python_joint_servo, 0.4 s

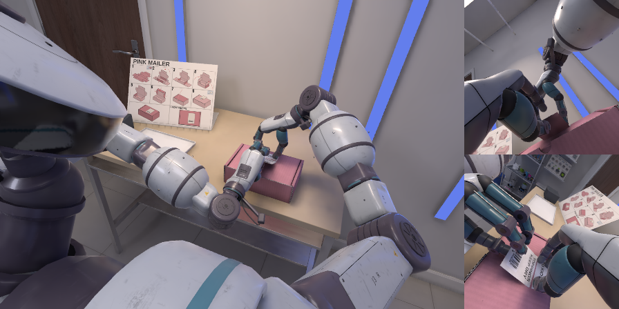R joints 97 29 -50 78 90 -83 -46, 832 -79 898, 0 3 -100, 9 100 3, 30, tips 21 33 153, 30 84 155, 6 83 155. L joints 110 23 -111 115 -36 -100 105, 752 -78 925, 93 -2 -36, -36 1 -93, 20, tips 21 -36 153, 29 -76 154, 6 -76 154. Torso joints 352. Base. Camera 43 -249 1445, 76 30 -58, 39 -92 4
right.servo_j([1.687, 0.514, -0.867, 1.365, 1.563, -1.448, -0.804])
right.gripper.move(0.030)
right.move_thumb(0.021, 0.033, 0.153)
right.move_index(0.030, 0.084, 0.155)
right.move_middle(0.006, 0.083, 0.155)
left.servo_j([1.920, 0.399, -1.934, 2.001, -0.627, -1.753, 1.841])
left.gripper.move(0.020)
left.move_thumb(0.021, -0.036, 0.153)
left.move_index(0.029, -0.076, 0.154)
left.move_middle(0.006, -0.076, 0.154)
torso.move(0.352)
base.move(0.000, 0.000, 0.000)

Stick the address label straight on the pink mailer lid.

right.servo_j([1.673, 0.515, -0.863, 1.359, 1.567, -1.436, -0.818])
right.gripper.move(0.034)
right.move_thumb(0.022, 0.029, 0.154)
right.move_middle(0.006, 0.084, 0.155)
left.servo_j([1.922, 0.400, -1.929, 2.002, -0.622, -1.749, 1.838])
left.gripper.move(0.017)
left.move_thumb(0.021, -0.039, 0.154)
left.move_middle(0.006, -0.075, 0.154)
